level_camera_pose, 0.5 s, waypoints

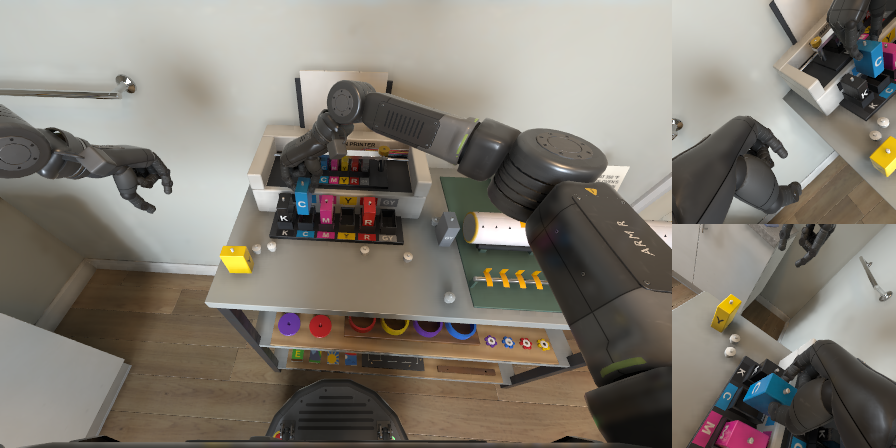R -76 429 450, 0 100 -1, -100 0 9, 13, tips 15 27 124, 15 65 125, 7 45 63, -11 42 56, -22 41 51. L -340 372 361, 1 100 0, -27 0 -96, 21, tips 15 -22 124, 15 -72 126, 7 -44 74, -10 -40 66, -21 -39 59. Base. Head 0 50. Camera 563, 0 78 62, 100 0 0
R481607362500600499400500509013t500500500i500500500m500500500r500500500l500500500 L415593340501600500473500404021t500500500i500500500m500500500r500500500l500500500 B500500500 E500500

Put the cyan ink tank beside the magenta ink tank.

R481612362500600500400500507000t501516495i503483495m500499501 L415593340501600500473501404021
